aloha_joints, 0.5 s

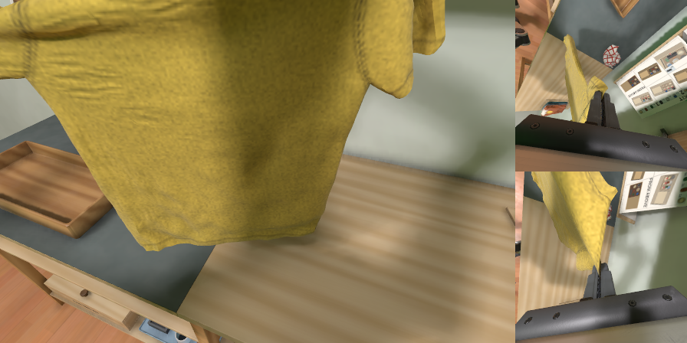R joints 154 41 -103 101 -65 94 -32, 393 -170 1300, 53 1 -85, 85 0 53, 3. L joints 96 64 -41 109 -71 98 144, 395 240 1249, 47 -48 -74, 87 13 47, 4. Torso joints 395. Base. Head -6 40. Camera 125 -9 1278, 76 -8 -64, -11 -99 0
[1.679, 1.122, -0.712, 1.895, -1.234, 1.707, 2.513, 0.03, 2.695, 0.720, -1.793, 1.755, -1.130, 1.646, -0.563, 0.02, 0.395, 0.000, 0.000, 0.000, -0.105, 0.698]

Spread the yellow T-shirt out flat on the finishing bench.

[1.680, 1.122, -0.712, 1.894, -1.234, 1.708, 2.514, 0.03, 2.695, 0.720, -1.793, 1.756, -1.131, 1.646, -0.563, 0.03, 0.395, 0.000, 0.000, 0.000, -0.105, 0.696]
